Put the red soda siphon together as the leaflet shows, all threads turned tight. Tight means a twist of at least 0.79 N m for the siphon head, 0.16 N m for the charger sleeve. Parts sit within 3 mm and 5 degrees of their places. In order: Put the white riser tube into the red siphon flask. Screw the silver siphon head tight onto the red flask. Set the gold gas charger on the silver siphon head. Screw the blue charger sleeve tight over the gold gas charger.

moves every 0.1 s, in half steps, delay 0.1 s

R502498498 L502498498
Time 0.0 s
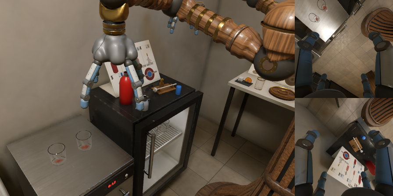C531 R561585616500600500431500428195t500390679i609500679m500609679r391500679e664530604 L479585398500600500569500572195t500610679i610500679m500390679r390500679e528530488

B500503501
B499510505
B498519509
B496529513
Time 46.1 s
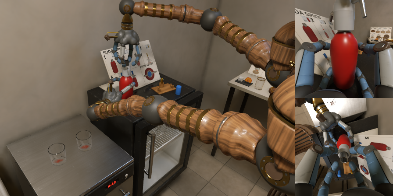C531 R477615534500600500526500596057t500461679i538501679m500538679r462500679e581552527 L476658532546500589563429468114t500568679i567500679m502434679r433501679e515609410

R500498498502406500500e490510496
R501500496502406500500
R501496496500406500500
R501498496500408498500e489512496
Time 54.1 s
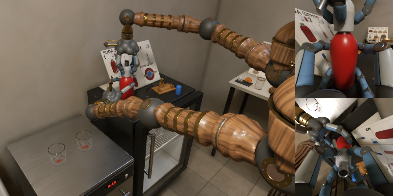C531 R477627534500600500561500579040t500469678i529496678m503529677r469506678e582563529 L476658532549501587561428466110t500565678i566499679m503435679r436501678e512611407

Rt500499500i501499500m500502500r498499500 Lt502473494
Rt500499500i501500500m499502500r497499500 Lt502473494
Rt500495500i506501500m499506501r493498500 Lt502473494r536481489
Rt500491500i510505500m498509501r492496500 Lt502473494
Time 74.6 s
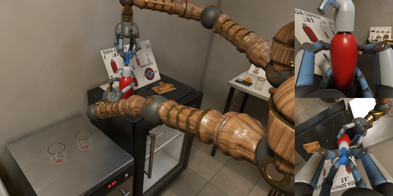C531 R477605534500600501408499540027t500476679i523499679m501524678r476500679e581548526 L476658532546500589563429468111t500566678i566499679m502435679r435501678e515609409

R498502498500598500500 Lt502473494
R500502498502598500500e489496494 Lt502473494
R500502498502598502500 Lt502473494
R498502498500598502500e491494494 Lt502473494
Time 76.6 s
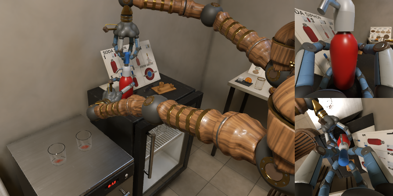C531 R476606534500600500535500594043t500469679i531500679m500532679r469500679e580545525 L476658532546500589563429468111t500566678i566500679m502435679r436501678e515609410

R503498496500402500500e488518500 Lt502473494
R503500496500402500500 Lt502473494
R501498496500404500500e486514498 Lt502473494
R501498496502404500500 Lt502473494
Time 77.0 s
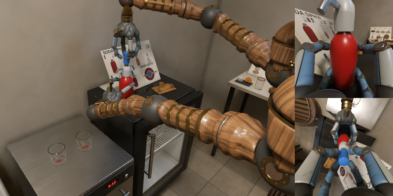C531 R476606534500600500462500593042t500469679i531500679m500531679r469500679e580548526 L476658532546500589563429468111t500566678i566499679m502435679r436501678e515609410

R503496496502404500500e488512498 Lt502473494
R503498496500404498500 Lt502473494
R502498498500406498500e487512496 Lt502473494
R500500498500408500500 Lt502473494
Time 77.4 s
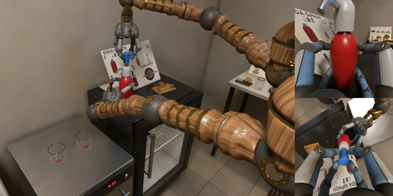C531 R477606534500600500407500536042t500469679i531500679m500531679r469500679e580550526 L476658532546500589563429468111t500566678i566499679m502435679r436501678e515609410

R500498498500408500500e490508496 Lt502473494
R503498496500408500500 Lt502473494
R503496496500408500500 Lt502473494
R503498496500408500500e488514498 Lt502473494
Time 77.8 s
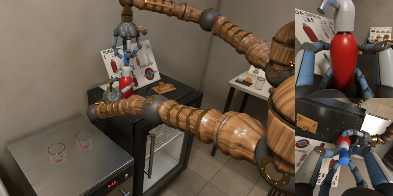C531 R477606534500600500403500475042t500469679i531500679m500531679r469500679e580551526 L476658532546500589563429468111t500566678i566499679m502435679r436501678e515609410

R500498498502408500500 Lt502473494
R500498498502408500500e489506496 Lt502473494
R501498496500408500500 Lt502473494
R501498496500408500500e489508496 Lt502473494
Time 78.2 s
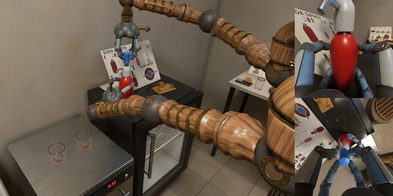C531 R477606534500600500449500414042t500469679i531500679m500531679r469500679e580553527 L476658532546500589563429468111t500566678i566499679m502435679r436501678e515609410

R501500496500408500500 Lt502473494
R500498498500408500500e487510496 Lt502473494
R500498498502408500500 Lt502473494
R501498496502408500500e490506496 Lt502473494
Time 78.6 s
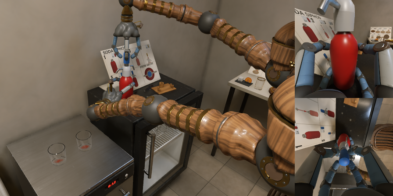C531 R476606534500600499509499400042t500469679i531500679m500531679r469500679e579554527 L476658532546500589563429468111t500566678i566499679m502435679r436501678e515609410

R501498496500408500500t500505500i495500500m500496500r504500500 Lt502473494
R501496496500406500500m500495500e487508496 Lt502473494
R501498496500410500500t500505500i495500500m500495500r504500500 Lt502473494
R501498496500422500500t500505500i494500500m500495500r505500500e489506496 Lt502473494
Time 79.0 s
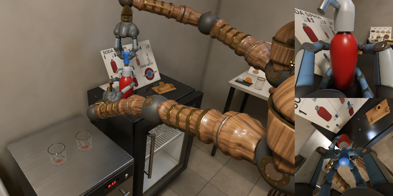C531 R476606534500600500577500436035t500473679i527500679m500528679r472500679e579555527 L476658532546500589563429468111t500566678i566500679m502435679r436501678e515609410

R501498496500440500500t500505500i494500500m500495500 Lt502473494
R500498498502468500500t500505500i494500500m501500500r505500500 Lt502473494
R500498498500490500500t500502499i497500498m501497498r502500499 Lt502473494
Rt500504497i493500496m501492496r506500497 Lt502473494
